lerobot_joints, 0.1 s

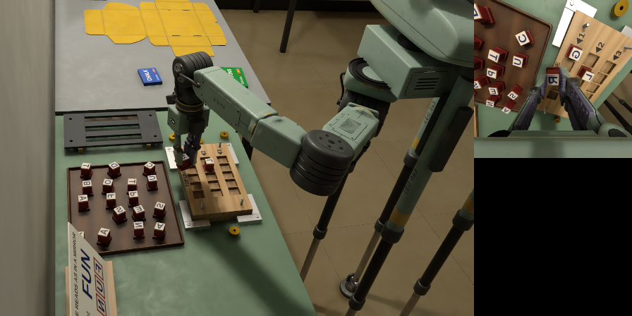R joints -52 101 83 118 77 90 2, 643 -66 95, 1 0 -100, -94 -35 -1, 20. Torso joints 618. Base. Camera 881 838 879, -30 -71 -63, -95 28 14
{"j1.pos": -51.6, "j2.pos": 101.5, "j3.pos": 83.5, "j4.pos": 118.5, "j5.pos": 77.1, "j6.pos": 90.1, "j7.pos": 1.8, "grip.pos": 17, "t1.pos": 618.1, "forward.pos": 0.0, "left.pos": 0.0, "turn_left.pos": 0.0}

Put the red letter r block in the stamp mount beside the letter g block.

{"j1.pos": -50.9, "j2.pos": 99.7, "j3.pos": 83.3, "j4.pos": 121.8, "j5.pos": 78.4, "j6.pos": 90.4, "j7.pos": 12.3, "grip.pos": 9, "t1.pos": 618.0, "forward.pos": -0.1, "left.pos": -0.1, "turn_left.pos": 0.0}
